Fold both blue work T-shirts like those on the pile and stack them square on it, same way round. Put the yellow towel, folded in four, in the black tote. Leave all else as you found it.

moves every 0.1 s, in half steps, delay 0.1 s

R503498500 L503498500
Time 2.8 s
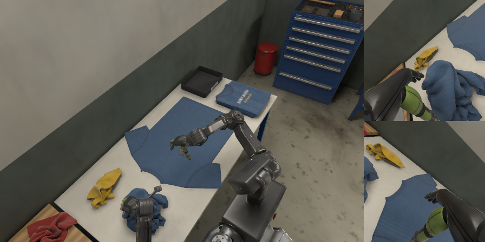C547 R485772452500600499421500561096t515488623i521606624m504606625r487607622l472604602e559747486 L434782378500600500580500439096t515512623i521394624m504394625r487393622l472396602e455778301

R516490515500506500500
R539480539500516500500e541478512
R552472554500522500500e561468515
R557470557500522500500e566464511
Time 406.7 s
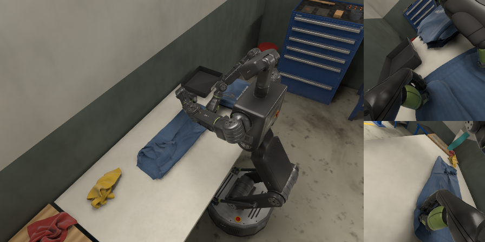C547 R540817563500600500437500422001t516541622i521557624m504558624r488555622l472557610e610731612 L505818593500600500440501420002t516458621i521442625m504441625r488445622l472442609e508751506

Rt501510496
Li499507498m500503499r500501500
L498504494
Lt501491497
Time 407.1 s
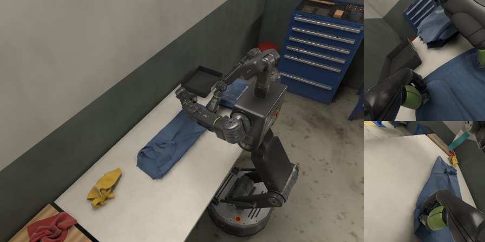C547 R540817563500600500437500422001t516541622i521557624m504558624r488555622l472557610e610731612 L505818593500600500440501420002t516458622i521442625m504441625r488445622l472443609e507751505

Rr500499500 Li500508498m501503499
R500500497 L497502492l500501500
R498490491502500499500 L492492489m500504499r500501500
R494480485503500498500t501510497 L488480484502500499500t501490497i499508497
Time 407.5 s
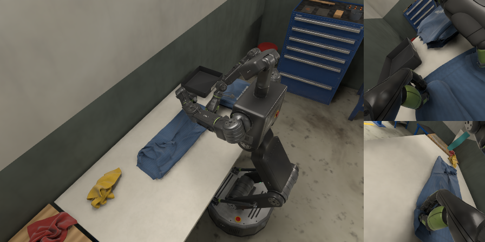C547 R540817563500600500437500422001t516542622i521557624m504558624r488554622l472557610e610731612 L505817593500600500440501420001t516458622i522443625m504441625r488445622l472444609e507751505

R491474482505500496500 L486472481504500499500m500504499l500501500
R490470480505500496500 L486468481506500498500i499508497m500504499r500501500
R493470480505500496500t501510496i499492497m500496499l500499500 L490468483t501489496i499509497r500502500l500501500e469484478
R494472482505500496500r500499500 L491468484503500498500l500501500e473480483
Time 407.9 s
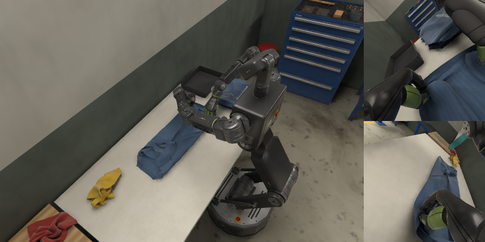C547 R538812559502600503437504422001t516542622i521558625m504558624r488554622l472557610e607728612 L502812589502600503440503420000t516458622i521443625m504443625r488447622l472445609e500751499

R494472482503500498500i499492498 L488470484503500498500m501504498
R493474483503500498500 L488472484502500496500l500501500
R495482486 L493482488
R498492494502500499500t501511496i500492497l500499500 L498492494502500499500
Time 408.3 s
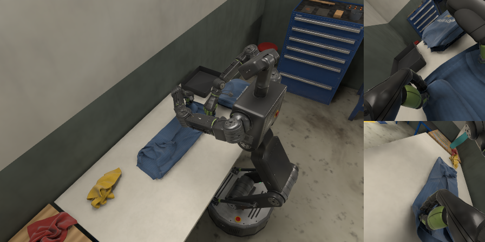C547 R537807556504600505437507422000t516542622i520557625m504557624r488553622l472556610e604724612 L500807587503600505440506420000t516458623i521443625m504443625r488448622l472446609e494748494

Rr500499500
Ri500492497m500496499
hold
hold
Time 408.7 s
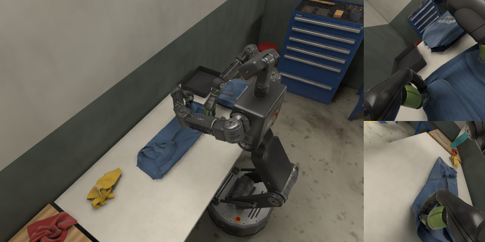C547 R537806556505600506437507422000t516542623i521557625m504557625r488552622l472555610e603723612 L500806587503600505440506420000t516458623i521443625m504443625r488448622l472446609e493748494

Rt501512495i500491497 L500498497
hold
L502498499
Rl500499500
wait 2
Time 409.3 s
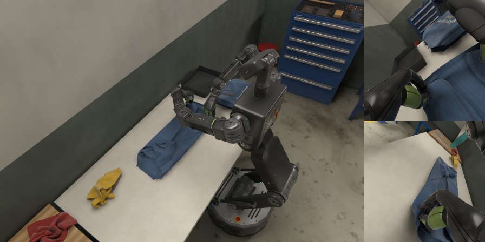C547 R537806556505600506437507422000t516542623i522557625m504557625r488552622l472555610e603723612 L500807587504600505440506420000t516458623i521443625m504443625r488448622l472446609e494748494

hold
R493484483502500499500t501511496i499492497 L491482484502500499500
R484468472503500498500 L481466474503500498500t501490496
R479462465506500498500e462472493 L475460469505498496500
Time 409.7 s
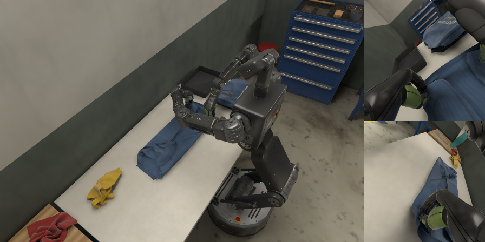C547 R536804554505600506437508423000t516542623i521557625m504557625r488552622l472554610e602723612 L498804585504600506440507420000t516458623i521443625m504443625r488448622l472446609e493748493

R481462467t501510496e463472490 L477460469505498496500i500508497
R481462467503500498500 L479460471505500496500t501491497
R482462469503500498500 L480460473505500496500
R482464469505500496500 L480462473505500496500
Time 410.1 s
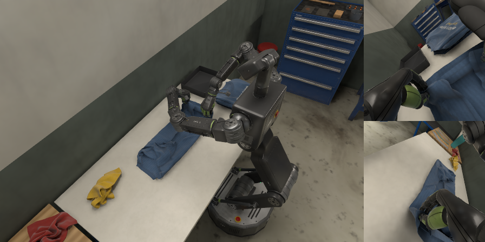C547 R531796548507599509437511423000t516541623i521557625m504557625r488552622l472554610e594717610 L493796580506599509441511420000t516458623i521443625m504443625r488448622l472446609e486746485

R481464467505500496500 L477460472
R478462467505500496500 L476462471502500496500
R479462468505500496500t501510497 L476462468504500495500
R479464468503500498500 L477464469505500496500e483486470
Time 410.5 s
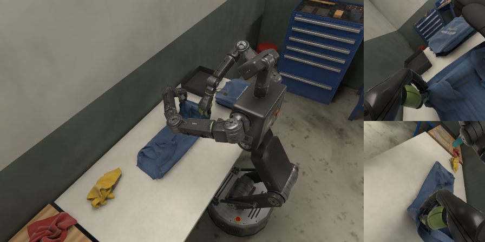C547 R527789541509599512438516423000t516541623i521557625m504557625r488552622l472554610e586712606 L488789574509599512441515420000t516458623i521443625m504443625r488448622l472446609e482744478

R482466469503500498500i499493498 L477464469505500496500
R482464469506500498500r500499500 L477462469505502496500
R481464467505500496500t501510496i499492497 L477464469505502496500
R479464468505500496500l500499500e464472472 L479464471505500496500
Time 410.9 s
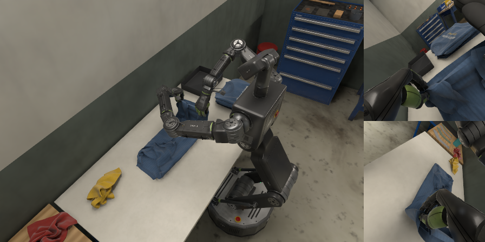C547 R523781535511598516438519424000t516542623i521557626m504557625r488552622l472554610e578707602 L483781568511598516441519422000t516458623i521443625m504443625r488448622l472446609e478741471

R480464470505500496500r500499500e466472471 L479464471505500496500
R480464470505500496500e470474473 L479462471505500496500
R483466470503500498500 L480466473503500498500
R490478480 L488480484
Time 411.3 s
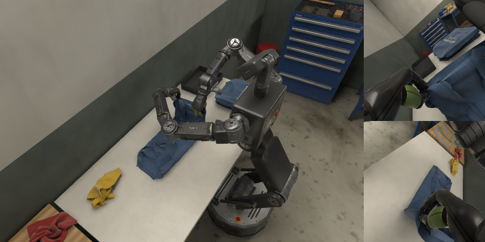C547 R518774528514597519439524424000t515542623i521557625m504557625r488551622l472553610e571701595 L478774562514597519442524422000t516458623i521443625m504443625r488448622l472446609e476740465

L498490494
hold
hold
hold
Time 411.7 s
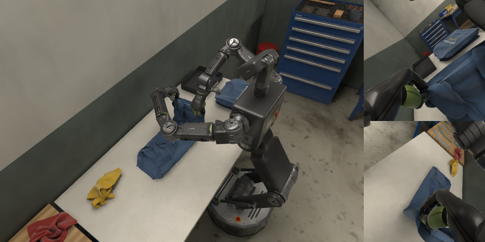C547 R517772527514597519439524424000t515542623i520557625m504557625r488551622l472553609e569699593 L477772560514597519442524422000t516458623i521443625m504443625r488448622l472446609e475739463

hold
R503498500 L503498500
hold
R504498502 L504498502
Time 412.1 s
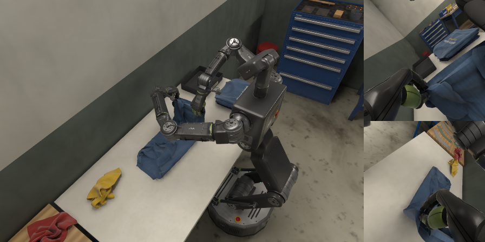C547 R517772527514597519439524424000t515542623i521557625m504557625r488551622l472553609e569699593 L477772561514597519442524422000t516458623i521443625m504443625r488448622l472446609e475739463

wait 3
R502498499
hold
hold
B500503500
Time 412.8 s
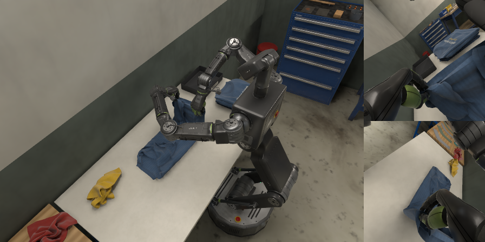C547 R517772527514597519439524424000t515542623i521557625m504557625r488551622l472553609e570699593 L477772561514597519442524422000t516458623i521443625m504443625r488448622l472446609e475739463

B500511500
B500523500
B501534500
B501545500
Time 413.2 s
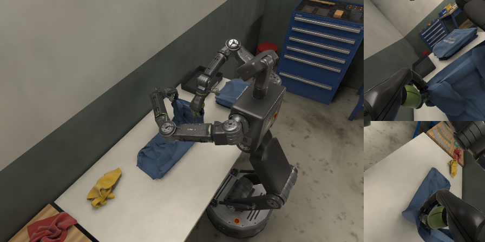C547 R514772523514597519439523424000t515542623i521557625m504557625r488551622l472553609e567699590 L474772557514597519442523422000t516458623i521443625m504443625r488448622l472446609e473739460

B501551500
B501556500
B501558500
B500556500
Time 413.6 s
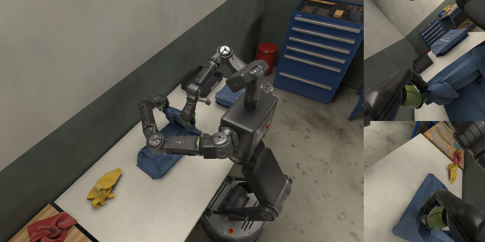C547 R499772504514597519439524424000t515542623i521557625m504557625r488551622l472553609e553699573 L459772538514597519442524422000t516458623i521443625m504443625r488448622l472446609e459739443

B500551500
L506498501500500500500 B501545500
B501537500
B500526500
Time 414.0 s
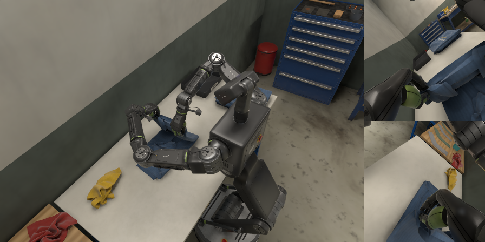C547 R486772486515597520439524425000t515542623i521557625m504557625r488551622l472553609e540699555 L447772520514597520442524422000t516458623i521443625m504443625r488448622l472446609e446739425

B500514500
hold
hold
hold
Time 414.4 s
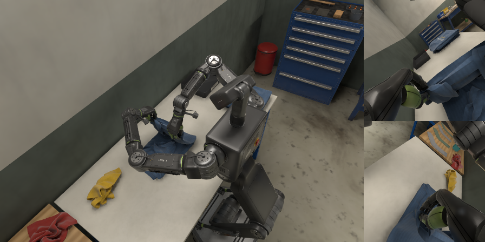C547 R483772483514597519439524424000t515542623i521557625m504557625r488551622l472553609e536699549 L444772516514597519442524422000t516458623i521443625m504443625r488448622l472446609e442739419

hold
hold
hold
hold
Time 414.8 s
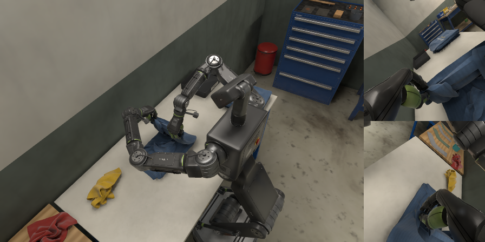C547 R483772483514597519439524424000t515542623i521557625m504557625r488551622l472553609e536699549 L444772516514597519442524422000t516458623i521443625m504443625r488448622l472446609e442739419

hold
hold
hold
hold
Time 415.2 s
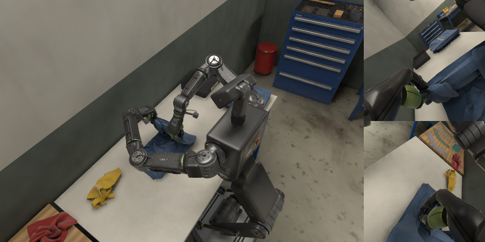C547 R483772483514597519439524424000t515542623i521557625m504557625r488551622l472553609e536699549 L444772516514597519442524422000t516458623i521443625m504443625r488448622l472446609e442739419

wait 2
R494508489502500499500 L494508489503500498500
R487518480505500496500 L486518478506500495500
R483522473505500496500 L481522471508500494500
R483522473505500496500 L481520471508500494500
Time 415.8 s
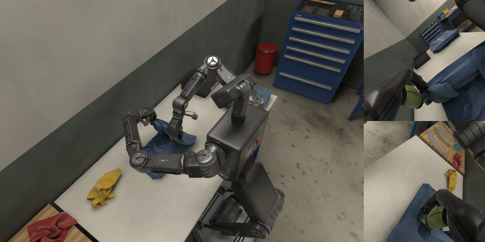C547 R482774481516597521439526425000t515542623i520557625m504557625r488551622l472553609e533700547 L442774515516596521442527423000t516458623i521443625m504443625r488448622l472446609e442741417

R484522475506500498500 L483520473506500495500
R485520476506500498500 L482522476506500495500
R485520476505500496500 L485522476508500494500
R483522477505500496500 L484520475508500494500
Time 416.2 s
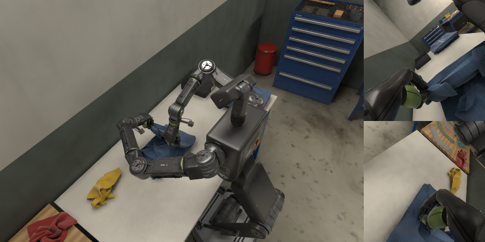C547 R478779475518595525440531426000t515542623i520557625m504557625r488551622l472553609e525702540 L438779509520594527443534425000t516458623i521443625m504443625r488448622l472446609e442746412

R485522476505500496500 L484522475506500495500
R485520476e473508467 L484522475506500495500
R486520478504500499500e475512469 L485520476506500495500
R486520478506500498500e474526472 L485522476506500495500
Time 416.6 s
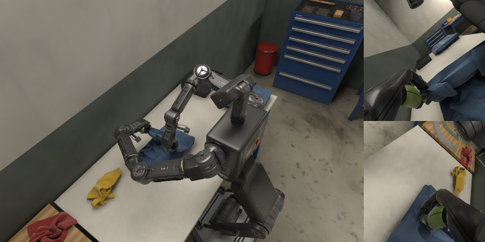C547 R474784470521594527441535427000t515542623i520557625m504557625r488551622l472553609e519705533 L434784504524592532445540427000t516458623i521443625m504443625r488448622l472446609e443751408

R486524478505500496500e475542476 L486524478508500494500
R485528479505500496500e476554478 L486530478508500494500
R485528479505500496500e478552474 L487528480508500494500
R487528480505500496500e481552474 L489530478508500494500e504516502
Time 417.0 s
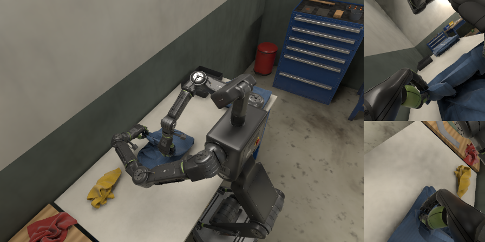C547 R471790466524592531442539429000t515542623i520557625m504557625r488551622l472553609e513712527 L430790499528588538447547429000t516458623i521443625m504443625r488448622l472446609e445754405

R487528480506500498500e483552473 L488530477508500494500
R486528478504500499500e484550472 L487526480510500493500e505506506
R487530480505500496500e486554468 L489530478508500491500e509516516
R487528480505500496500e489550468 L489528478508500494500
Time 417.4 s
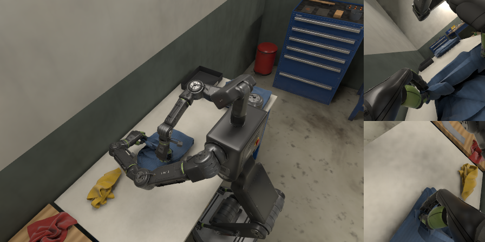C547 R467797461526590535443544430000t515542623i520557625m504557625r488551622l472553609e510723522 L427797494532584543450554433000t516458623i521443625m504443625r488448622l472446609e446758405

R487528480506500498500e490548463 L489530478508500494500
R487528480506500498500e493546463 L490528480508500494500
R493514488e496526478 L494514489
hold
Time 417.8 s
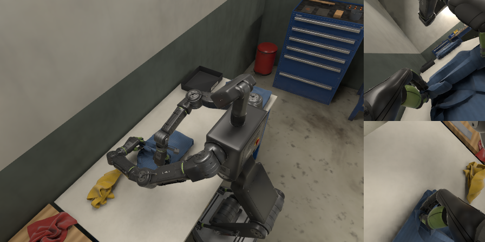C547 R464803457529588538444548432000t515541623i520557625m504557625r488551622l472553609e508734514 L424803490536579549453561437000t516458623i521443625m504443625r488448622l472446609e448760408

R503496500 L503496500
hold
hold
hold
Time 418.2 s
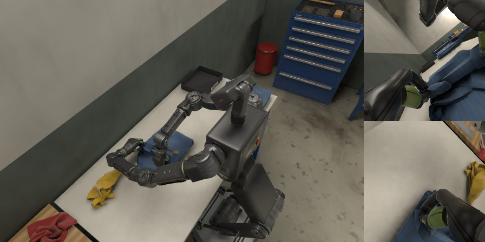C547 R464804457529587539444548432000t515541623i520557625m504557625r488551622l472553609e507735513 L424804489537579549453561437000t516458623i521443625m504443625r488448622l472446609e448761409

hold
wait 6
R498504494 L497504492503500498500
R490512487e499526478 L492512486506500495500
R488516484e498530474 L490516483508502494500
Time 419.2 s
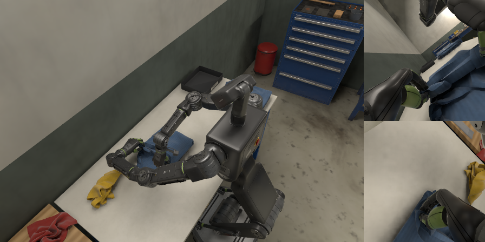C547 R463804456529588539444548432000t515541623i520557625m504557625r488551622l472553609e507735513 L423805489537578550453562437000t516458623i521443625m504443625r488448622l472446609e448761410

R492514486e498524477 L494514485506502495500
R497508492 L501506492503500498500e506486548
L506498495
L508494497500500500500
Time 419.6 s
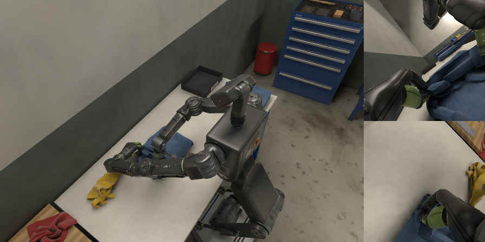C547 R461808453529587539445549432000t515541623i520557625m504557625r488551622l472553609e507740508 L421808486540574553455567441000t516458623i521443625m504443625r488448622l472446609e449758421

hold
hold
hold
hold
hold
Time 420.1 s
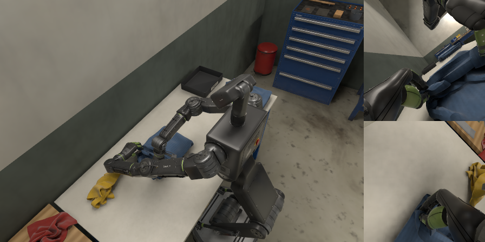C547 R461808453529587539444548432000t515541623i520557625m504557625r488551622l472553609e507740508 L421808486540574553455567441000t516458623i521443625m504443625r488448622l472446609e449759421

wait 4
R503496500497498502500 L503496498498500501500
R502496499495498504500t501508497i500494498m501498499r500502500l500502500e506516508 L505496496497500502500t500494498i499506498m500502499r500499500l500499500
R502498499494500505500t500498500i500501500m500503500r500508500l500508500e508526507 L506494498495500504500t500503500i500499499m500497500r500492500l499493501
R502498496492500503500t500491501i500504500m500505500r500511500l500511500e508522507 L505496494495500504500t499509501i500495500m500495500r500489500l500492500
